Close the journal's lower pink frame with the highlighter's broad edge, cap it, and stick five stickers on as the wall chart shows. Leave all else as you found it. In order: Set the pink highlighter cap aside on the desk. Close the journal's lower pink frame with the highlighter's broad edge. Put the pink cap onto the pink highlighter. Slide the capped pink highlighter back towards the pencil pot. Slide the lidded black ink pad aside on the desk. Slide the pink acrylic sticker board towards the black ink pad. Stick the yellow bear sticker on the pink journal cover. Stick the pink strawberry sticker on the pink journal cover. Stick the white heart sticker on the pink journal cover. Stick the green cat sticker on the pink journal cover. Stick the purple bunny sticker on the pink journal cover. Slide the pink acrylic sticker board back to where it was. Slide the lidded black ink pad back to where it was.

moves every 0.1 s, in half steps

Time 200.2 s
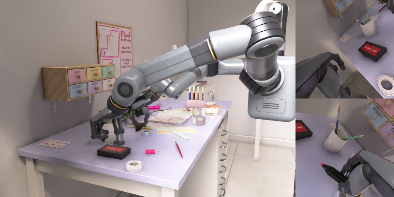C510 R493578533503599510403501523019t516527624i525563625m506563624r487542558e583517584 L470568438499600500583501444029t518485608i527422609m506457575r487460567e571490411

R558492579517490489500e527468572
R560494580519490488500e531472567
R560494580519490488500e534476564
R560492582519490490500e539470561
R560494582519490490500
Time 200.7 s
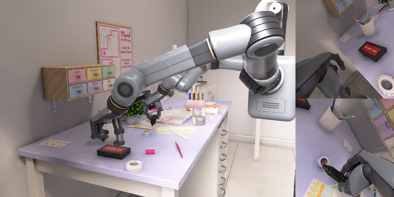C510 R509576555509596527401505514019t516527624i525563625m506563624r486542556e592509603 L470568438499600500583501444029t518485608i527422609m506457575r487460567e571490411

R560492582519490488500
R560492582519490488500
R560494582519490490500e550474548
R560494582519490490500e554474545
R560494580519490488500e555476542
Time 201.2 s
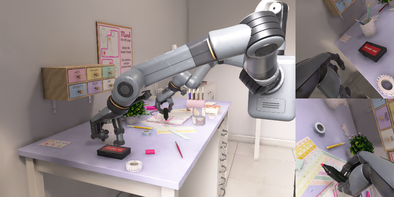C510 R525574578513589545401512506019t516527624i525563625m506563624r486542556e606502618 L470568438499600500583501444029t518485608i527422609m506457575r487460567e571490411

R560494580519490488500e556480538
R560492580519490490500e562480535
R560494580519490490500e564484534
R554498573518492492500e558490528
R549508565516492491500e551496523
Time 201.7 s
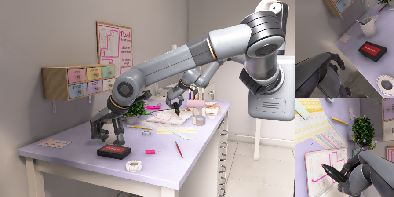C510 R541572600515578561402520500019t516527624i525563625m506563624r486542556e622498628 L470568438499600500583501444029t518485608i527422609m506457575r487460567e571490411

R537514550512494491500e539500516
R522516532508496495500
R512512515
hold
R500500500
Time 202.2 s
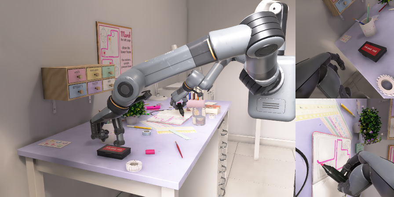C510 R547575608516573566403524497019t516527624i525563625m506563624r486542556e628498630 L470568438499600500583501444029t518485608i527422609m506457575r487460567e571490411

hold
hold
R500504500
R500510500497498501500
R501514498497496501500
R501514498497496503500
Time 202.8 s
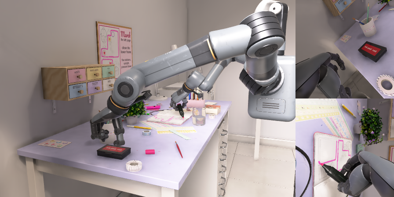C510 R546577608514574566403523495019t516527624i525563625m506563624r486542556e629499631 L470568438499600500583501444029t518485608i527422609m506457575r487460567e571490411

R498512499
R500510500
R500508500
R500506500
R500504500
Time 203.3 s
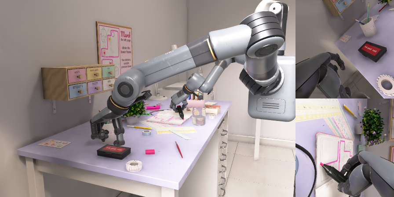C510 R546579608513575565403522495019t516527624i525563624m506563624r486542556e628501631 L470568438499600500583501444029t518485608i527422609m506457575r487460567e571490411

hold
hold
hold
R500502496
R498502493
R496502488t504519495r500501500
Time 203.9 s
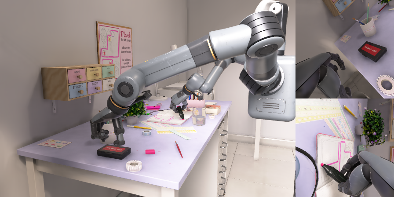C510 R546580607513575565403522495019t516527624i525563624m506563624r486542556e628501631 L470568438499600500583501444029t518485608i527422609m506457575r487460567e571490411

R494500483
R490500479
R489500479
R489500479
R489500479
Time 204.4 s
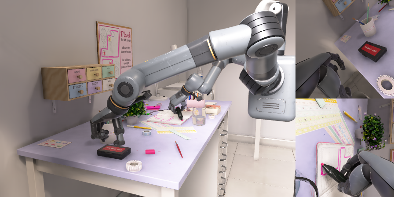C510 R543580601513575565403522495019t516527624i525563624m506563624r486543556e623502629 L470568438499600500583501444029t518485608i527422609m506457575r487460567e571490411

R489500479e480496491
R489500479e477496487
R489500479e480500491
R489500477e479498488
R490500479e481500489
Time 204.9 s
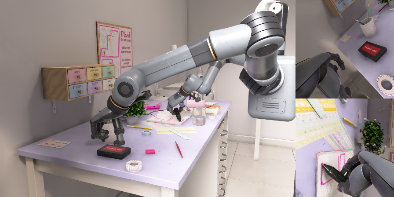C510 R540580595513575565403522495019t516527624i525563624m506563624r486543556e617501626 L470568438499600500583501444029t518485608i527422609m506457575r487460567e571490411

R492500482
R494500487
R495500492
R498496495500498500500
R499494497
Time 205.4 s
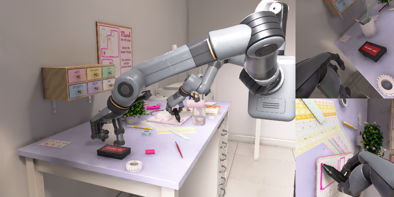C510 R539579592513575565403522494019t517527624i525563624m506563624r486543556e614502624 L470568438499600500583501444029t518485608i527422609m506457575r487460567e571490411

R498490499500494500500
R496488499500488500500
R496490494500478500500
R492494493500470500500
R490498492500466500500
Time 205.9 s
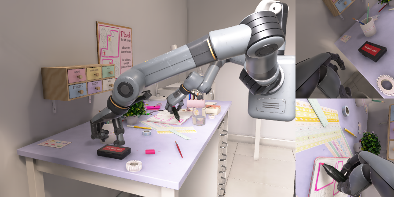C510 R537577591501575567406522476019t517527624i525563624m506563624r486543556e617500626 L470568437499600500583501444029t518485608i527422609m506457575r487460567e571490411

R490498492500466500500
R490498492499466502500
R490498492499464502500e523492508
R492498493498464499500t501519494i499490497m500492497e524490509
R493498491498466499500
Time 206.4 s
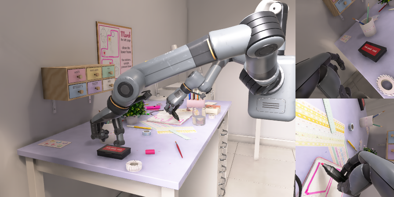C510 R533576589479575563419522446019t517527624i525563624m506563624r486543556e623499629 L470568438499600500583501444029t518485608i527422609m506457575r487460567e571490411

R493500489500466500500
R496500488500464500500
R496500488500464500500
R496500488500466500500
R496500488498466499500
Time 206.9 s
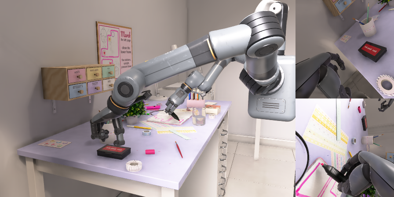C510 R531576585459574553441523422019t516527624i525563624m506563624r486543556e628499630 L470568438499600500583501444029t518485608i527422609m506457575r487460567e571490411

R498500489498466499500
R497500490499468502500
R497500490499470502500
R496500492500476500500
R498500495500486500500
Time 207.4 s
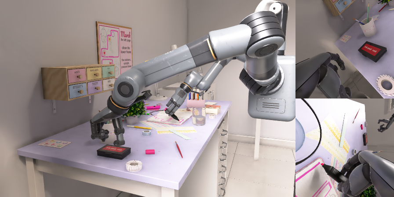C510 R530576582446574540464522409019t516527624i525563624m506563624r486543556e630496630 L470568438499600500583501444029t518485608i527422609m506457575r487460567e571490411

R499500497498494499500
hold
hold
hold
R500506500501498498500
R500514500
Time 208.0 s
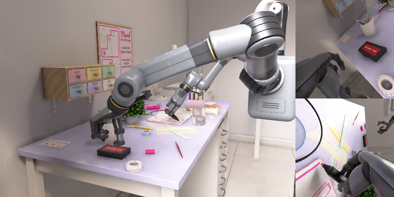C510 R530577582446575538466522409019t516527624i525563624m506563624r486543556e629495630 L470568438499600500583501444029t518485608i527422609m506457575r487460567e571490411

R500514500501498498500
R500508500
R500506500
R500506500
R500504500
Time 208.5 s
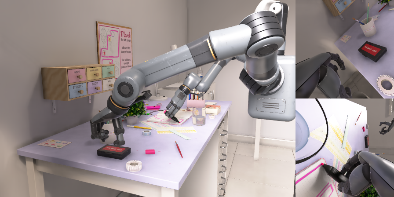C510 R530580581446575538467523408019t516527624i525563624m506563624r486543556e628496630 L470568438499600500583501444029t518485608i527422609m506457575r487460567e571490411

hold
hold
R497500501e495494496
R492500504
R486500508
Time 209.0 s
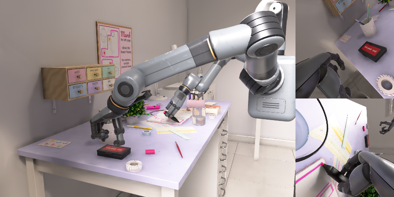C510 R529580582446575538467522408019t516528624i525563624m506563625r486543556e627495629 L470568438499600500583501444029t518485608i527422609m506457575r487460567e571490411

R481500510502500501500
R479500511
R477500511
R477500511
R478500513
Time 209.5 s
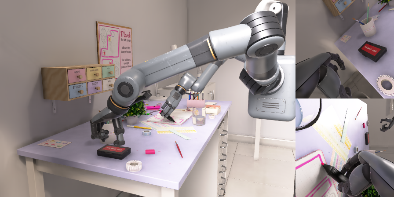C510 R523580585446575538467523409019t516528624i525563624m506563625r486543556e624494627 L470568438499600500583501444029t518485608i527422609m506457575r487460567e571490411

R478500513
R478500513
R479500511
R476500513
R478500513
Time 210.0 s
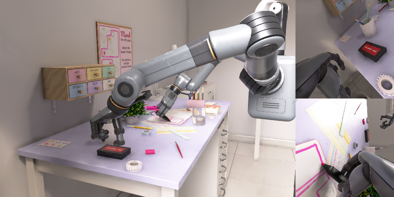C510 R517580588446575538467523408019t516528624i525563624m506563625r486543556e619492624 L470568438499600500583501444029t518485608i527422609m506457575r487460567e571490411

R483500513
R487498512
R493498508
R496496505
R499488502
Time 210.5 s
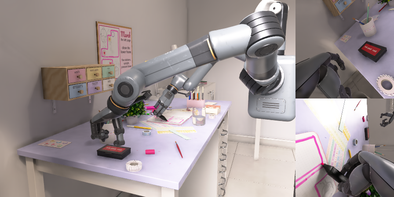C510 R514580590446575538467523408019t516528624i525563624m506563625r486543556e617490621 L470568438499600500583501444029t518485608i527422609m506457575r487460567e571490411

R500474500
R500460500
R500458500t503518495
R501466498e505466481
R501482498
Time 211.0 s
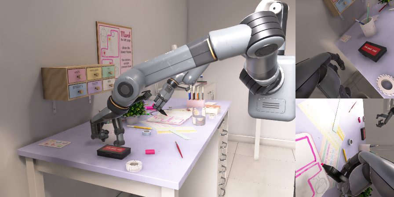C510 R514571590446575538467523408019t516527624i525563624m506563625r486543556e618480617 L470568437499600500583501444029t518485608i527422609m506457575r487460567e571490411

R500494500
hold
hold
R499500491498506499500
R499502480494512498500
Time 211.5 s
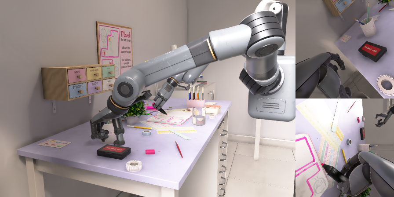C510 R514570589447575539466523409019t516527624i525563624m506563624r486543556e618480617 L470568437499600500583501444029t518485608i527422609m506457575r487460567e571490411

R497504469491518495500
R492502457489526494500
R491502450487530495500
R490502445485532494500
R490502445485534494500
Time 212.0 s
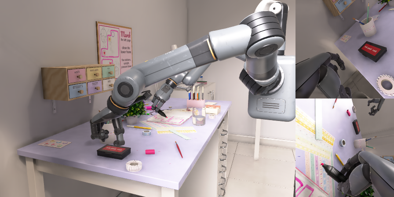C510 R513571578461582541445515418019t517527624i525563624m506563624r486543556e614488618 L470568438499600500583501444029t518485608i527422609m506457575r487460567e571490411

R492504446487532495500
R492504446488532493500
R492504446486534493500e464508472
R492502446485532494500e464506470
R492502446487532495500
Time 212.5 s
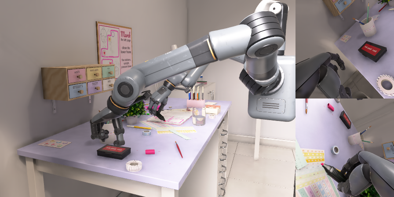C510 R511573563480590539423510437019t517527624i525563624m506563624r486543556e604492612 L470568437499600500583501444029t518485608i527422609m506457575r487460567e571490411

R491504448487532495500
R491504448484532496500 L500500500
R491504448484532498500
R493504449485532499500
R493504449487534501500e474510467
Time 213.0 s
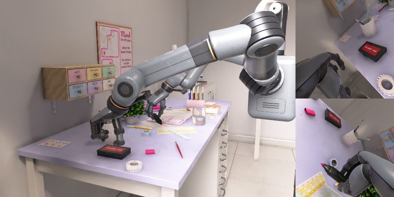C510 R509574548494595530407506463019t517527624i525563624m506563624r486543556e596496604 L470568437499600500583501444029t518485608i527422609m506457575r487460567e571490411

R493504449486532503500e474510465
R493502449484532503500e476514468
R493504449484532503500e476514466
R493504449484532503500
R494504447484532503500
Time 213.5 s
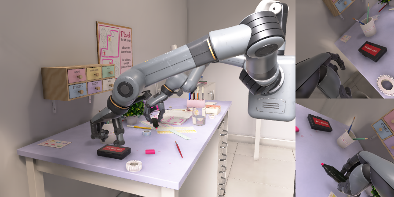C510 R508575533500599517400501493019t517527624i525563624m506563624r486543556e589500594 L470568438499600500583501444029t518485608i527422609m506457575r487460567e571490411

R493504449486534503500
R495506451486534503500
R496508452486530503500
R497512456486526503500
R497512467490520503500
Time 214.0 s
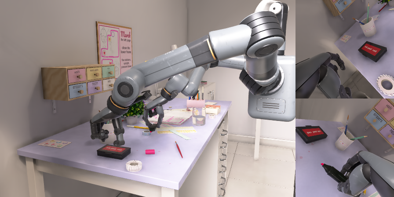C510 R507577519501600503403500523019t517527624i525563624m506563624r486543556e584506584 L470568437499600500583501444029t518485608i527422609m506457575r487460567e571490411

R497512480495514502500
R500516489497506501500
R501522498e498508495
R500532500e498510495
R500538500e498514495
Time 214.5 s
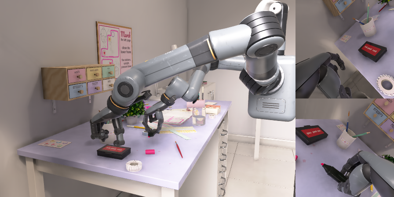C510 R506583516500600500404500529019t517527624i525563624m506563624r486543556e583509580 L470568438499600500583501444029t518485608i527422609m506457575r487460567e571490411

R500536500
R502528501
R502520501
R500512500
hold
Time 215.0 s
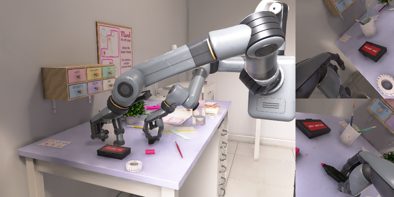C510 R506590516500600500404500529019t517527624i525563624m506563624r486543556e582513580 L470568438499600500583501444029t518485608i527422609m506457575r487460567e571490411

hold
hold
Rt501509498i500495498m500495498 L507502511500504500500t500495500i500505500
R501496503t499500500i500499500m500499500 L515506523500510500500t500497500i500502500
R501480503t500499500i500501500m500501500 L526512539500518500500t500499500i500501500
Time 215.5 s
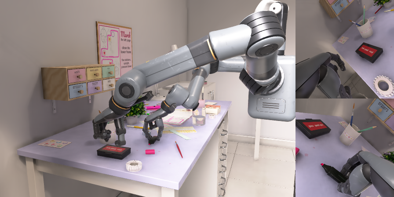C510 R506590516500600500404500529022t516525624i525564625m506563625r486543556e582513580 L472569441499600500579501439025t518482608i527425609m506457575r487460567e572489411

R500462500t500499500i500502500m500502500 L536518554501526498500t500500499i500501500
R500452500t500499500i500503500m500503500 L543522563499532497500t500497499i500505499m500500498r500500498
R502456501t500498500i500503500m500503500 L545524568500534500500t500499500i500501500m500499500r500501500
R502470505500496500500t500493500i501508500m500509500r500498504 L547524570500534500500t500496500i500503499m500500499r500500499
R507486511500488500500t501495500r500497506e508484520 L547522570501534498500t500500501i500499501m500500501r500500501
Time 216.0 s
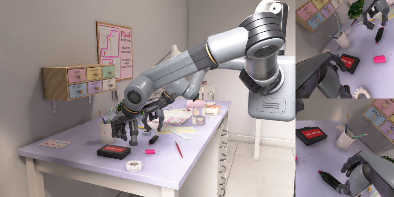C510 R507580517500600500404500527033t516521624i526571625m506571625r487542559e583508582 L484575459500600500558500418021t518480607i526428608m506456574r487460566e571490410

R508492518500478500500m500505500r500498507e512484532 L547522570501534498500
R510492525500472500500i500502500r500499506 L545524570500534500500
R512494530498468499500 L544522565500532500500
R514496531498466499500r500500502 L540520559501528498500
R516496531500464500500r500500501 L528514545501520498500
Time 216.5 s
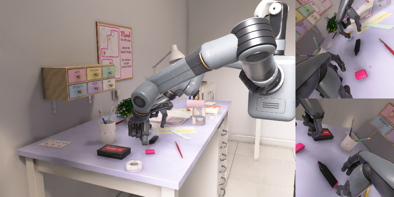C510 R510578524499600500400499498038t517519624i526574625m506574625r487540566e588505594 L495581476501600500532499405022t518481608i526427609m506456575r487460567e567493411

R514494531500464500500 L518508528500514500500
R512494530500464500500e527488542 L510504514
R514494531500464500500e527486538
R514494531498466499500e527486536
R514496531498466499500
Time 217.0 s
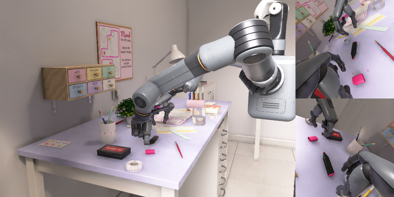C510 R513576533499600499406499465038t517519624i526574625m506574625r487540566e595502606 L497582479500600499527499404022t518481608i526427609m506456575r487460567e566494411

R514496531500464500500
R514496531500464500500
R512494530500464500500
R512494532500464500500
R512494532500466500500
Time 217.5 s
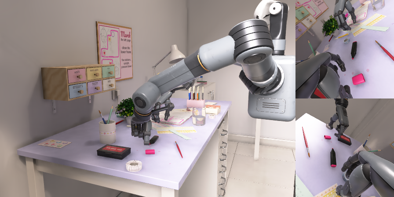C510 R517575541499600499424498435038t517519624i526574625m506574625r487540566e601499612 L497582479500600500528499404022t518481608i526427609m506456575r487460567e566494411

R512494530500466500500
R514494531500464500500
R514494531500462500500
R514496531500462500500
R512496530501464498500e507528511
